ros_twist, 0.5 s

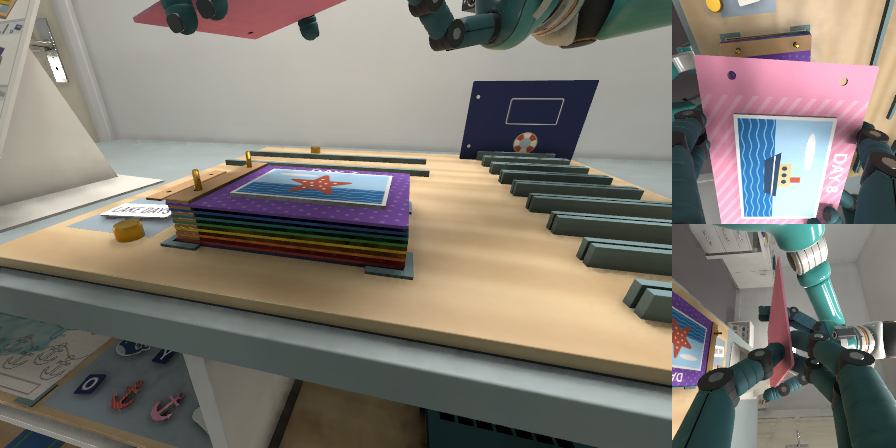R 444 24 981, -66 75 -1, 0 1 100, 0, tips 0 -8 146, 12 11 147, -12 8 146. L 411 130 954, 7 -21 -98, 99 -14 10, 124, tips 0 73 147, 12 -68 147, -12 -68 146. Base. Head 13 25. Camera 180 21 897, 88 21 -42, 23 -97 0

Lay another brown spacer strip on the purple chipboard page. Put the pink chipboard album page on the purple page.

right_twist: {linear: {x: 0.000, y: 0.000, z: 0.000}, angular: {x: 0.00, y: 0.00, z: 0.00}}
right_gripper: {position: 0.028}
right_thumb: {thumb_x: 0.000, thumb_y: -0.033, thumb_z: 0.000}
right_index: {index_x: 0.000, index_y: 0.023, index_z: 0.000}
right_middle: {middle_x: 0.000, middle_y: 0.026, middle_z: 0.002}
left_twist: {linear: {x: 0.000, y: 0.000, z: 0.000}, angular: {x: 0.00, y: 0.00, z: 0.00}}
left_gripper: {position: 0.109}
left_thumb: {thumb_x: 0.000, thumb_y: 0.000, thumb_z: 0.000}
left_index: {index_x: 0.000, index_y: 0.000, index_z: 0.000}
left_middle: {middle_x: 0.000, middle_y: 0.000, middle_z: 0.000}
cmd_vel: {linear: {x: 0.000, y: 0.000}, angular: {z: 0.000}}
head: {pan: 0.00, tilt: 0.00}
